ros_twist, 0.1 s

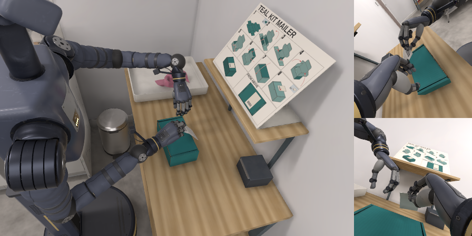R 506 46 182, 75 46 -47, 53 0 85, 0, tips 15 40 123, 23 51 125, 6 54 125, -10 42 56, -22 42 51. L 526 163 166, -3 -2 -100, -5 100 -2, 34, tips 15 -22 124, 21 -71 126, 4 -71 126, -12 -72 121, -27 -74 109. Base. Camera 258 -550 920, 24 64 -73, 96 -27 9

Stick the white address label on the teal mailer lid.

right_twist: {linear: {x: -0.013, y: 0.015, z: 0.001}, angular: {x: 0.00, y: 0.00, z: 0.00}}
right_gripper: {position: 0.000}
right_thumb: {thumb_x: 0.000, thumb_y: 0.000, thumb_z: 0.000}
right_index: {index_x: 0.000, index_y: 0.000, index_z: 0.000}
right_middle: {middle_x: 0.000, middle_y: 0.000, middle_z: 0.000}
right_ring: {ring_x: 0.000, ring_y: 0.000, ring_z: 0.000}
right_little: {little_x: 0.000, little_y: 0.000, little_z: 0.000}
left_twist: {linear: {x: 0.000, y: 0.000, z: 0.000}, angular: {x: 0.00, y: 0.00, z: 0.00}}
left_gripper: {position: 0.034}
left_thumb: {thumb_x: 0.000, thumb_y: 0.000, thumb_z: 0.000}
left_index: {index_x: 0.000, index_y: 0.000, index_z: 0.000}
left_middle: {middle_x: 0.000, middle_y: 0.000, middle_z: 0.000}
left_ring: {ring_x: 0.000, ring_y: 0.000, ring_z: 0.000}
left_little: {little_x: 0.000, little_y: 0.000, little_z: 0.000}
cmd_vel: {linear: {x: 0.000, y: 0.000}, angular: {z: 0.00}}
